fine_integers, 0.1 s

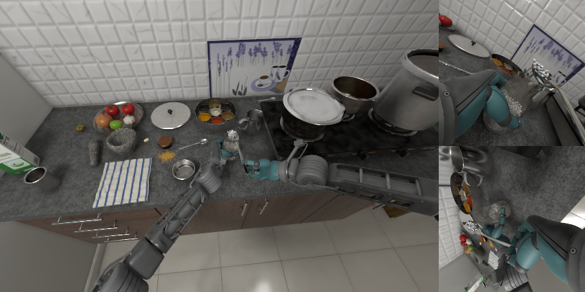R 515 -195 141, 48 87 2, 31 -15 -94, 0, tips 19 39 106, 19 52 108, 7 46 63, -10 43 56. L 651 -224 60, 25 -89 -38, -96 -27 0, 65, tips 16 -7 125, 20 -87 127, 4 -87 125, -13 -88 122. Base. Camera 231 -24 656, 58 -19 -79, -32 -95 0
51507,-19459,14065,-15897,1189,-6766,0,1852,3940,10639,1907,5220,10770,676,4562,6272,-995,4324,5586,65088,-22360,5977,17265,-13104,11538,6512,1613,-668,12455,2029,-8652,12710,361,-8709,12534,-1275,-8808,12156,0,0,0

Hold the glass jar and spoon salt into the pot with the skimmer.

51531,-19436,14103,-15893,1178,-6777,0,2002,4853,10139,2147,4219,10078,676,4563,6287,-1071,4290,5518,65105,-22337,5991,17254,-13076,11530,5022,1787,-4388,11846,2044,-7467,12730,386,-6931,12317,-1258,-8325,12156,-3,-10,0
